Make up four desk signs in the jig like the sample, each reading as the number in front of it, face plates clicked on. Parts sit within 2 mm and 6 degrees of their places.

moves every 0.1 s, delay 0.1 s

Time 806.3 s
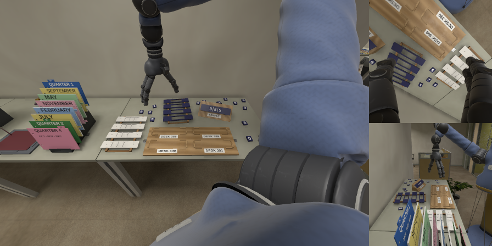C544 R472581387500600500419500442152t500408677i515590678m485590678e578472376 E464544

R500499498
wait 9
B501501497
B503502488
R499498499 B507504475
B510507462
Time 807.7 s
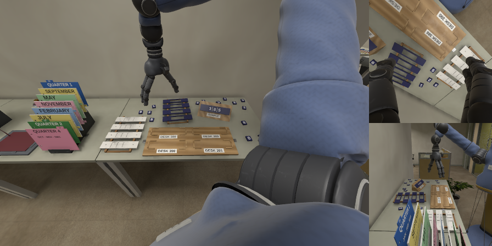C544 R472581387501600500419500442152t500408677i515590678m485590678e578472376 E464544

B513509451
B516510442
B519511433
B521513426
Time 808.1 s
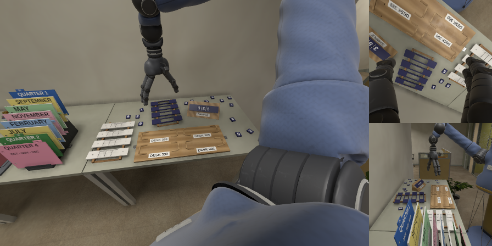C544 R472581387501600500419500442152t500408677i515590678m485590678e581472375 E464544

B521513423
B522513420
B522513420
B522514421
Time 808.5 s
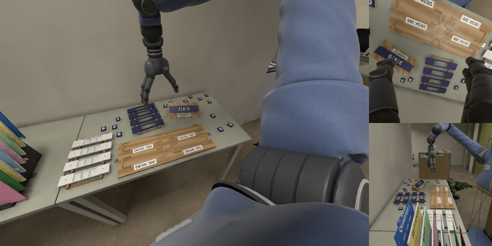C544 R472581387500600500419500442152t500408677i515590678m485590678e578472376 E464544

B520513427
B519512433
B516510441
B513508452
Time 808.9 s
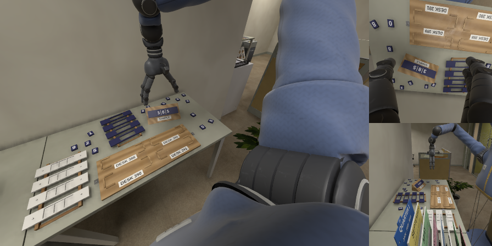C544 R472581387500600500419500442152t500408677i515590678m485590678e581472375 E464544

B510506463
B507504475
B503502488
hold
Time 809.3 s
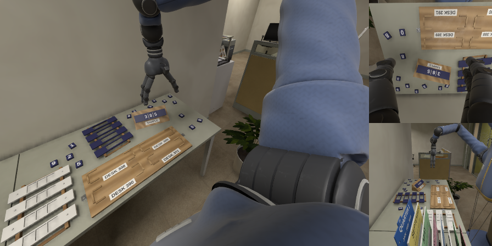C544 R472581387500600500419500442152t500408677i515590678m485590678e578472376 E464544

hold
E505501
E527504
E559510
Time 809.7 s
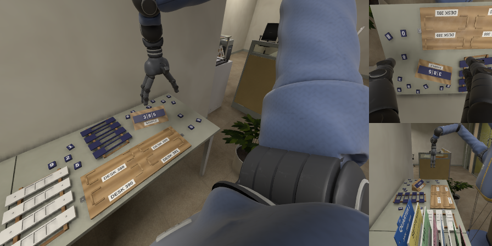C544 R472581387500600500419500442152t500408677i515590678m485590678e578472376 E464544

E592515
E611518
E612518
E592515
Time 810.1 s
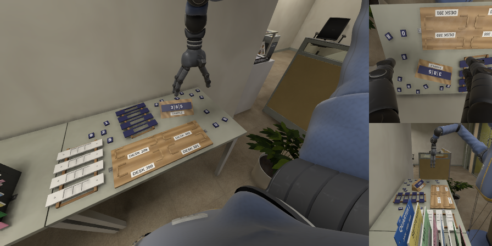C547 R531580388500600500403500475152t500408677i515590678m485590678e626471339 E486547

E558510
hold
hold
hold
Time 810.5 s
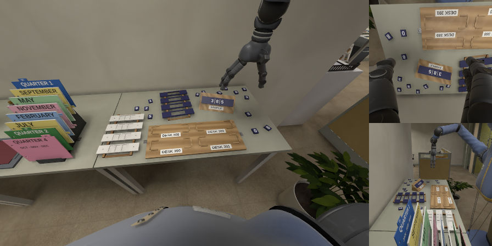C550 R570579376500600499400500501152t500408677i515590678m485590678e650470304 E500550

hold
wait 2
R493499499500497500500t500505500i500495500m500495500
R485500500500494500500t500512500i500488500m500488500
R473502501500490500500t500511500i500489500m500489500
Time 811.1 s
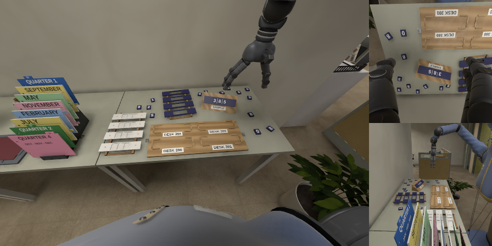C550 R570579375500600499400500500152t500410677i515589678m485589678e650470304 E501550

R464504502500487500500t500510499i500490499m500490499e479495519
R453505503500485500500t500507499i500490499m500490499e471493525
R447506504500485500500t500506500i500489500m500489500e466494529
R444507504501485501500t500506500i500488500m500488500e464496530
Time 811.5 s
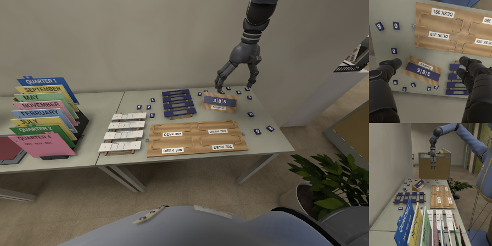C550 R556581376501600499402500482127t500424677i515573678m485573678e640467312 E501550

R443509504501485501500t500507500i500488500m500488500e462497530
R443508504500485501500t500508500i500488500m500488500e461499530
R443509504500485501500t500508500i500488500m500488500e459501529
R443509504500485501500t500508500i500488500m500488500e458501528
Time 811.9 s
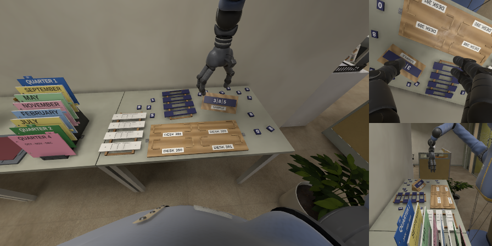C550 R534585379501600499408501462104t500432677i515559678m485559678e622464325 E501550

R442510504501485501500t500509500i500488495m500488495e456502526
R443510503501486501500t500509500i500488489m500488489e456504525
R444511503500486501500t500510500i500487483m500487483e455506524
R444511504500485501500t500510499i500496492m500496492e454506522
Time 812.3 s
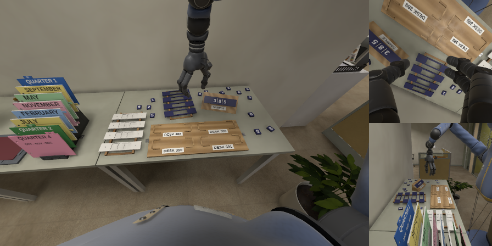C550 R510589381501600499418500443077t500443677i515542673m485542673e602464336 E501550

R444512504500485501500t500512492i500497493m500497493e452507520
R444512504501485501500t500512487e452508518
R444512504501485501500t500511485i500500499m500500499e451509517
R444514503501485501500t500512496i500494498m500494498e450511516
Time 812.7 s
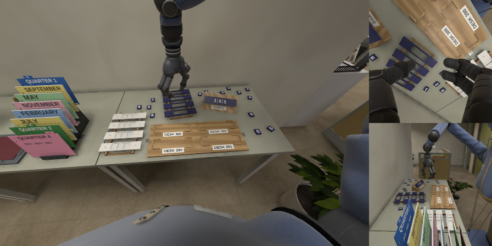C550 R484595383501600499434500425052t500460667i515535661m485535661e576466345 E501550

R445514504501486501500t500498502i500499499m500499499e450511513
R445515504501486501500t500499499i500500499m500500499e449513511
R446516504501485501500t500503496i500498499m500498499e449514509
R446517504501485501500t500501494i500501500m500501500e448515508
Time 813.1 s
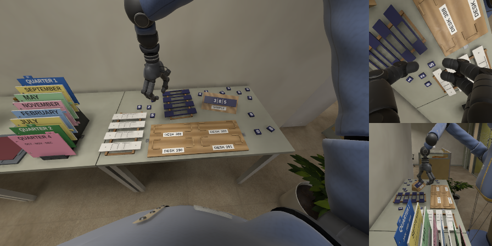C550 R462602385500600499452499412047t500464663i515533660m485533660e554471349 E501550

R447518504501486501500e448517506
R446520504501486501500e447519505
R447522504501485501500e446521503
R449523504501485500500e448522501
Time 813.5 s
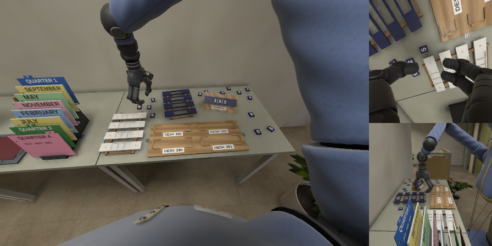C550 R440610387500600499471499404046t500464658i515534660m485534660e531477351 E501550

R450526503501485501500e448525500
R454528503501485501500e456532504
R461529503501486501500e466539508
R472529503501488501500e479543513
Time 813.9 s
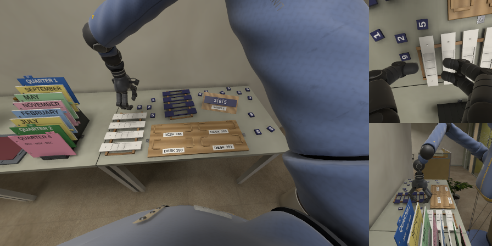C550 R420622388501600499493499400047t500464658i515534660m485534660e512490351 E501550

R482527502501490501500e486536511
R492519501501493501500e493525509
R497513499e497518507
R500505499501499500500e500512505
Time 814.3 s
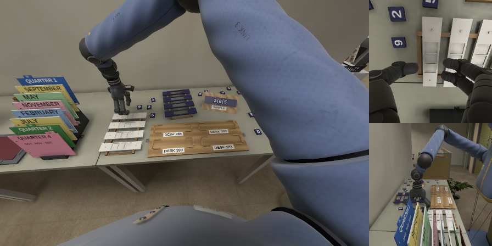C550 R413632389500600499506499400047t500464658i515534660m485534660e509500355 E501550

Re500506502
hold
hold
hold
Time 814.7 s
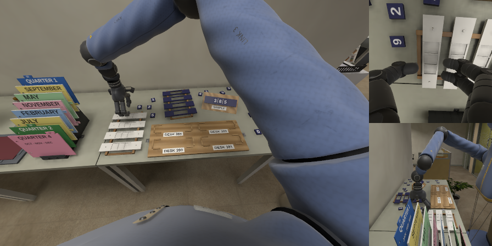C550 R413633389500600500506500400047t500464658i515534660m485534660e509501355 E501550

hold
R501498499
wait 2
R500498499
hold
R500500499
R500506499
R499513498
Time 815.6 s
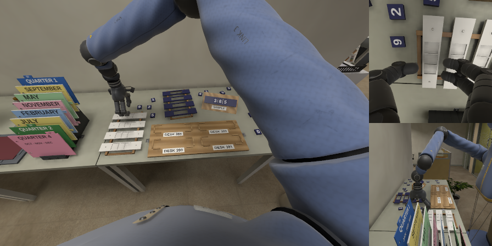C550 R413633389500600500506500400047t500464658i515534660m485534660e509502355 E501550

R498521498
R498525498e500531511
R500520499e503529511
R501513499
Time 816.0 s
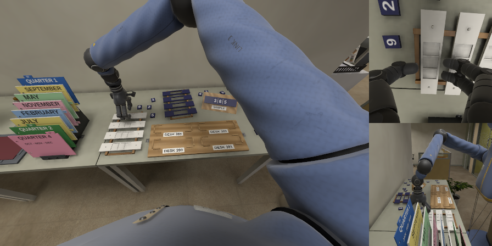C550 R412641389500600500506500400047t500464658i515534660m485534660e508508358 E501550

R500506499
R500503498
R500501499
hold
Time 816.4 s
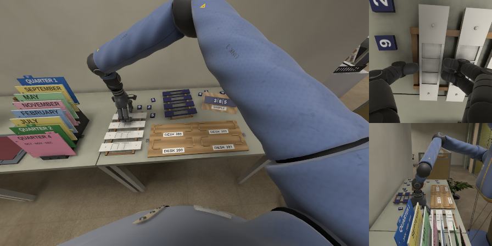C550 R412645389500600500506500400047t500464658i515534660m485534660e508513359 E501550

hold
hold
Rt500504500i500495500m500495500
hold
hold
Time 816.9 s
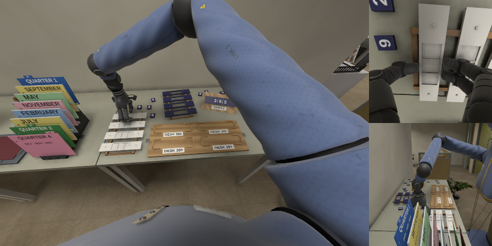C550 R412646389500600500506500400045t500465658i515533660m485533660e508513359 E501550

Rt500503500i500499500m500501500
Rt500503499m500499499
Rt500505498i500497499m500497499
Rt500507497i500495498m500495498
hold
R501496499i500494498
R501490499
